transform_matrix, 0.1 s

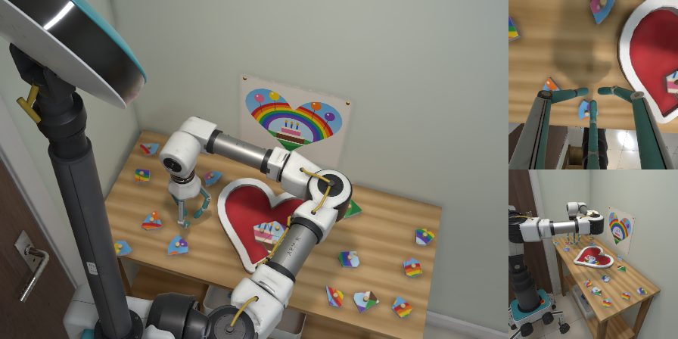R 464 -1 61, 0 -1 -100, -52 -86 1, 22, tips 0 -17 199, 15 9 200, -15 9 199. Base. Camera -310 -299 1472, 56 9 -82, 19 -98 2
matrix: 0.855 -0.518 -0.002 0.464 -0.518 -0.855 -0.009 -0.001 0.003 0.008 -1.000 0.061; gripper: 0.022; thumb: 0.000 -0.017 0.199; index: 0.015 0.009 0.200; middle: -0.015 0.009 0.199
base: 0.000 0.000 0.000

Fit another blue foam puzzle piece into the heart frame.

matrix: 0.861 -0.509 0.002 0.459 -0.509 -0.861 0.000 0.068 0.002 -0.001 -1.000 0.060; thumb: 0.000 -0.017 0.200; middle: -0.015 0.009 0.200
